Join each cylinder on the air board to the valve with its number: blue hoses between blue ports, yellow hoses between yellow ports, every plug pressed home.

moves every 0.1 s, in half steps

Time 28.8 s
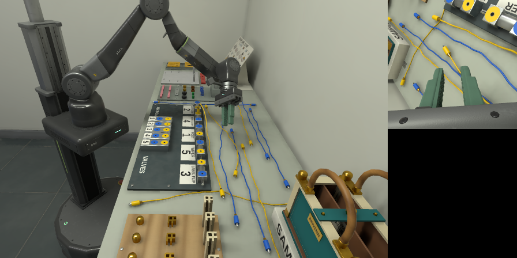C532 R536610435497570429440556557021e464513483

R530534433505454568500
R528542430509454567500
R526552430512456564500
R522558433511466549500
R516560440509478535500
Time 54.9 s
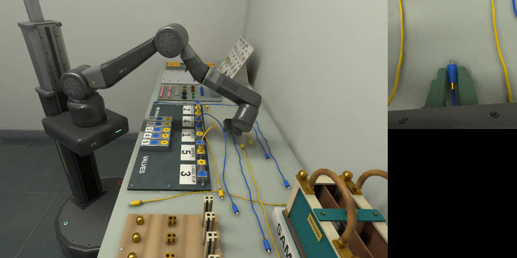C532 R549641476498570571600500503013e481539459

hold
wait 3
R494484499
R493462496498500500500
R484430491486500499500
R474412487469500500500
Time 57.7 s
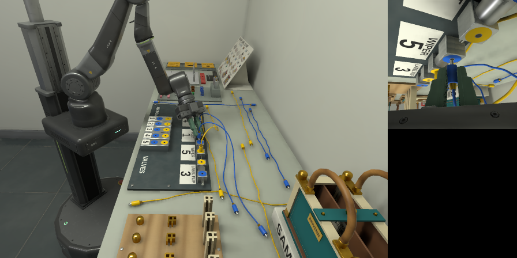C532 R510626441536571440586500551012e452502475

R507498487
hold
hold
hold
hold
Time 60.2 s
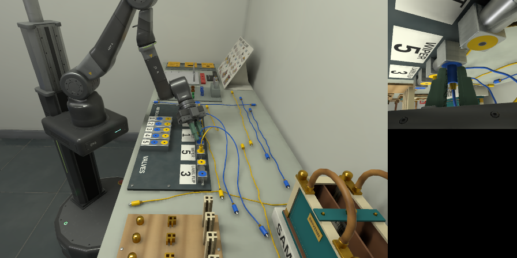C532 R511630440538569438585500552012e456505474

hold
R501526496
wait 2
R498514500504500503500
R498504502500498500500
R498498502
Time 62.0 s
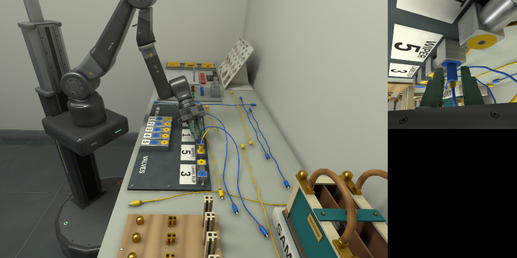C532 R511628441538569438585501553021e455504474

R488448520499502496503
R492414521498506491500
R510406510500518492500
R538426493503534495500
R558456485510546500500
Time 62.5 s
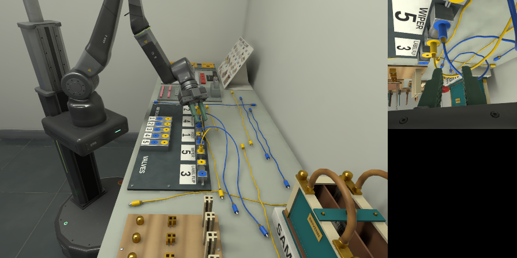C532 R513609444533567433591496541024e443496481

R564480484520550504500
R562494484532550504500
R560500484542548504500
R560504487553542502500
R560508487563538502500
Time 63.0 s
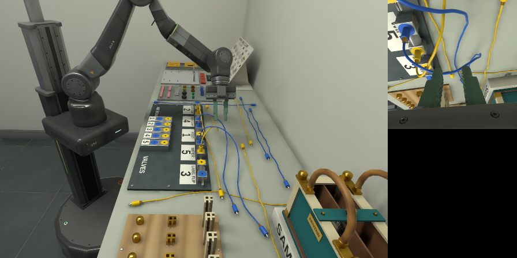C532 R531607440502588452600495496024e455504479

R558512487569530500500
R555520489574520496500
R551524492575514494500
R544530493575508493500
R540536494576500487497
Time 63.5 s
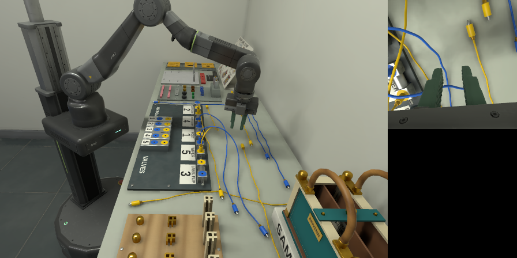C532 R546613437500598517597504477024e467518459

R534540493575496482500
R531548496569496481500
R530558504559496481500
R522556513541496488503
R509544516520496494500
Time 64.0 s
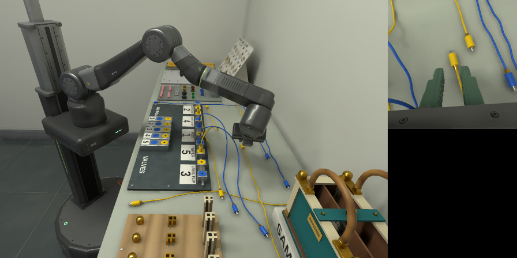C532 R555627436511573568599500483021e476540439

R501524515
R496510507
hold
hold
R498498500
hold
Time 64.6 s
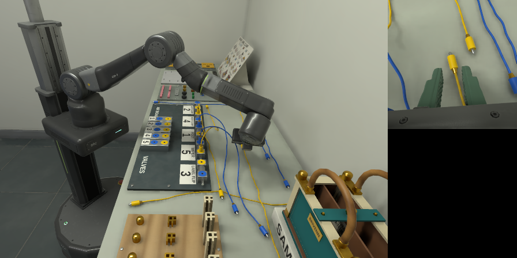C532 R555630438512571570599500484024e477543439

hold
R501512515502502500500
R502524529
R503530537500502502500
R504528533
R500528522500502500500
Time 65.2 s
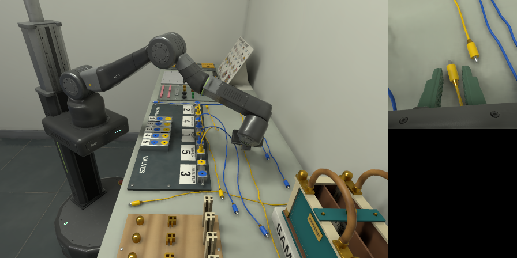C532 R556636445512571570598501483024e479544442

R498524512
R499516504
R500508500
R498502500
hold
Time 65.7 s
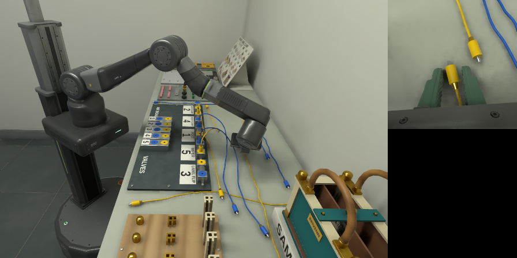C532 R556641447513570570598500482024e480546443

hold
R498500500500500500476
hold
hold
hold
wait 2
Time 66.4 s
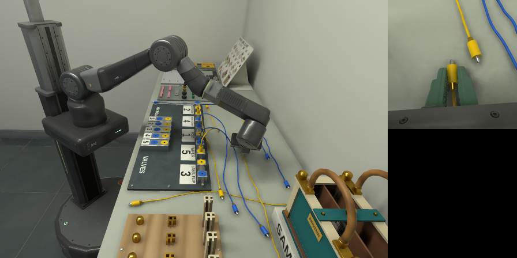C532 R557641446513570570598500482012e480546442

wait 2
R495484503
R493462507
R484432521496498501500
R472412537487496504500
R464402548474494507500
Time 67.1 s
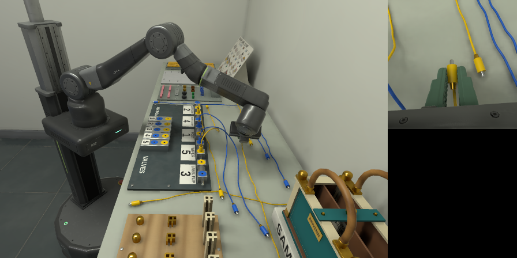C532 R554628451511574567599501483012e476534447

R460406555463492511500
R457416561451492511500
R454424566443494509500
R447434573440492506500
R444448578440488502500
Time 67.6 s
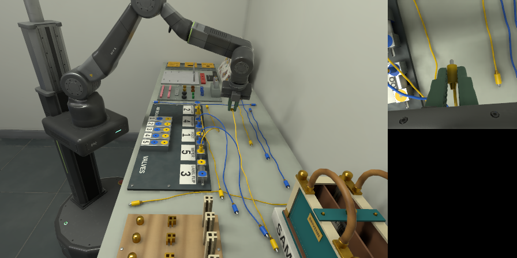C532 R542606468501596528599503489012e460509472

R440462584441484498500
R438474587444480497500
R436484587446476493500
R436494587447472489500
R435498589450466484500
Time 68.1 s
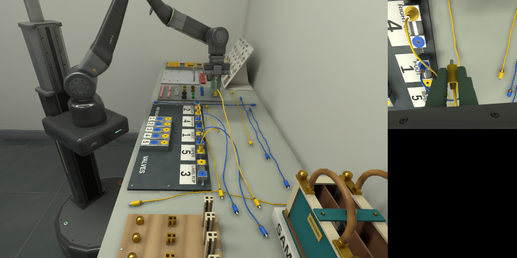C532 R525600492506597476600496509012e443498496

R435500589455460481500
R436506587459456480500
R438516587463454480500
R440534584469452484500
R446554575472454488500
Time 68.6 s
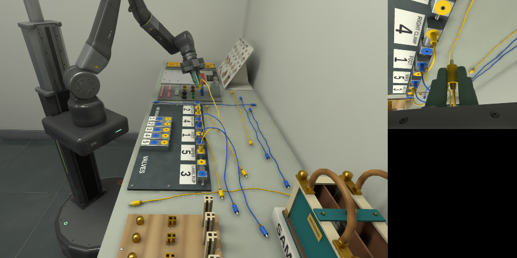C532 R509604517538578451586490551012e429495512

R464580550476466497500
R485596524481480504500
R510582492489492506500
R524554470495498505500
R525526468
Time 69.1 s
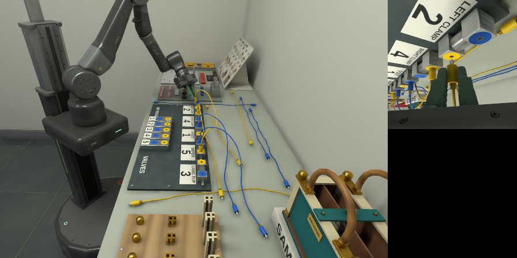C532 R506625521546571447575501566012e438506525

R517508475
R509498487
hold
hold
hold
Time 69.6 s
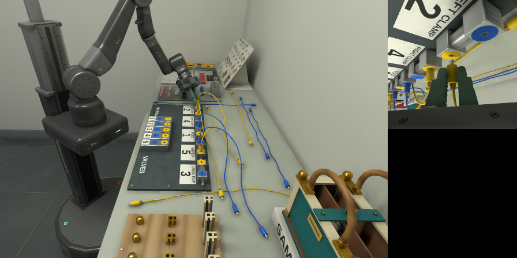C532 R509626518546571447575501566012e441507524

hold
R498504498500500498500
R498508498
R500510498
R500510498
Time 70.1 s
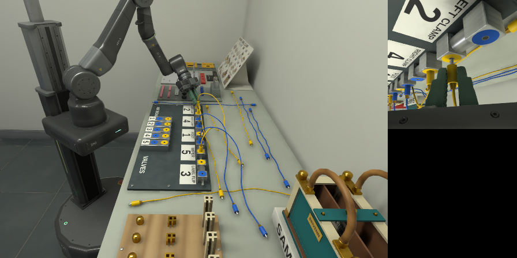C532 R509627518546571447575500566012e442508524

R498512498
R498516498
R500522498
R501528496
R501528496
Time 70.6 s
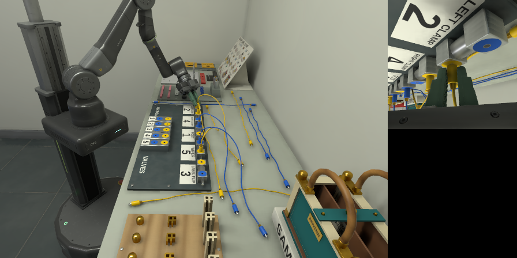C532 R509630518547570446575500566012e444510526

R501526496
R501524496504500503500
hold
hold
R501514496502500502500
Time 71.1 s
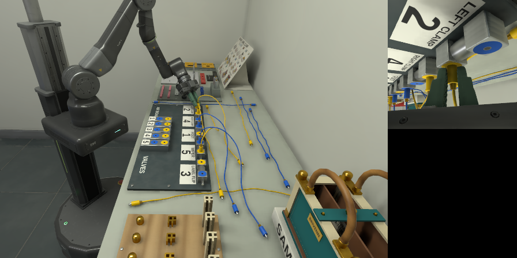C532 R509630518548569445575499566012e444511526

R498504498500500500500
R498498498
R498496498
hold
hold
R498494500500500498510
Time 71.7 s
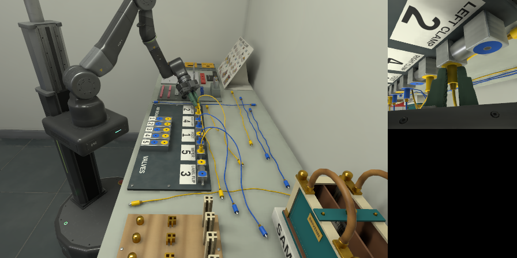C532 R509630518548569446575500566012e443510526

R498494500500500498509
hold
hold
hold
hold
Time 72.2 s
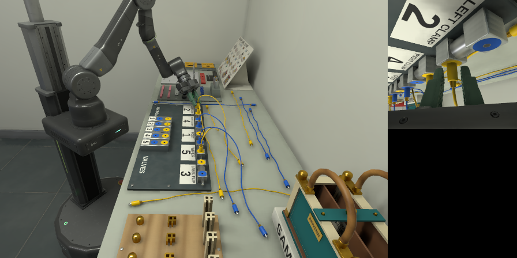C532 R509629518548569446575499566021e443510526

R495494503
R490480510
R487452516502502498505
R492418519507504495500
R518408514520516494500
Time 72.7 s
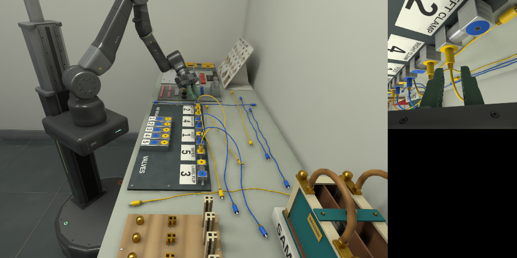C532 R507619522549569447576496565021e436504523

R558424505537534497500
R590452500551548502500
R602474498560552508500
R604488498565548511500
R602494498569544510500
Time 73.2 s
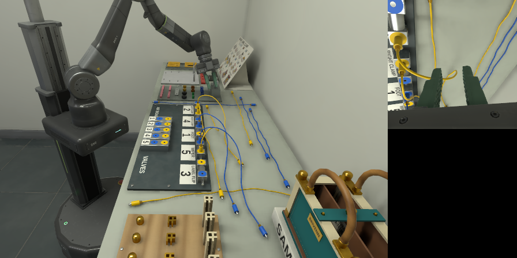C532 R530607522528591470595478522026e442502512

R602502500571538510500
R604508500574532509500
R604516498574528507500
R600526498575524505500
R596542499575520503495
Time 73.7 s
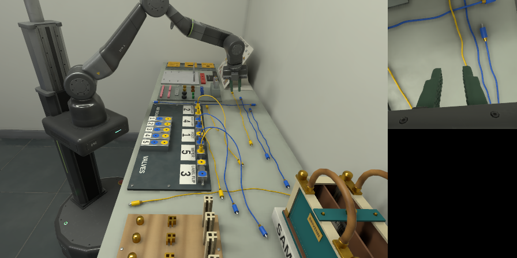C532 R559610522519594529597487479026e463515498

R592556500573518502500
R579566504561514500500
R561572510541508498500
R540562516523504498510
R517546518
